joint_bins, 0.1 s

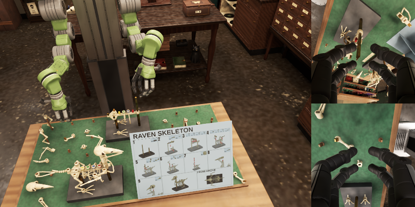R joints 0 -22 80 48 128 136 -50, 484 -197 133, 0 0 -100, -100 1 0, 19, tips 18 -17 147, 18 17 147, -18 17 147, -18 -18 146. L joints 11 -15 87 52 135 155 -35, 519 201 270, 18 -30 -94, 85 53 0, 24, tips 18 20 146, 18 -20 146, -18 -20 146, -18 20 147. Torso joints 838. Base. Camera 1360 178 979, -72 8 -69, 14 99 -4

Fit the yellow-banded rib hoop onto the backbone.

128 128 130 126 129 127 129 37 128 128 128 128 128 128 128 128 128 128 128 128 133 128 117 134 135 119 129 47 128 128 128 128 128 128 128 128 128 128 128 128 128 128 128 128
